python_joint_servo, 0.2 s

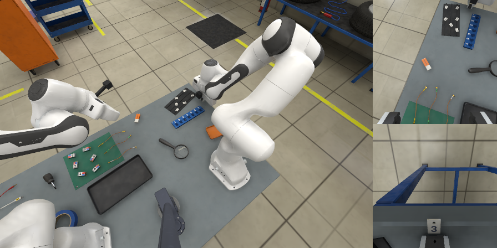R joints -80 41 49 142 -66 28 -70, 462 -483 14, -1 9 -100, -99 -10 0, 0. L joints -74 29 107 147 -31 19 -189, 456 37 283, 20 -46 -87, -91 -42 1, 80. Camera -101 -34 897, 44 -26 -86, -50 -87 0
right.servo_j([-1.396, 0.711, 0.852, 2.478, -1.153, 0.497, -1.219])
right.gripper.move(0.000)
left.servo_j([-1.295, 0.503, 1.871, 2.567, -0.544, 0.332, -3.291])
left.gripper.move(0.080)

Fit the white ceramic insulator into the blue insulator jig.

right.servo_j([-1.371, 0.627, 0.864, 2.505, -1.176, 0.497, -1.152])
right.gripper.move(0.019)
